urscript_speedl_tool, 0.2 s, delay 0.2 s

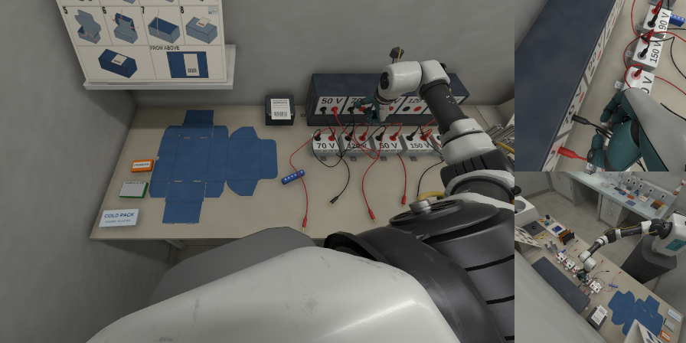R 363 565 569, -47 79 40, 86 51 -1, 10, tips 18 29 106, 18 65 107, 6 43 74, -10 40 65, -22 39 60. Base. Head -20 60. Camera 714, 0 87 49, 100 0 0

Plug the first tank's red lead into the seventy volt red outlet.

speedl(in_tool([-0.230, -0.069, 0.014, 0.17, 0.58, 1.51]), a=5)
rq_move(227)
set_thumb([0.000, 0.000, 0.000])
set_index([0.000, 0.000, 0.000])
set_middle([0.000, 0.000, 0.000])
set_ring([0.000, 0.000, 0.000])
set_little([0.000, 0.000, 0.000])
set_base([0.000, 0.000, 0.00])
set_head([0.00, 0.00])
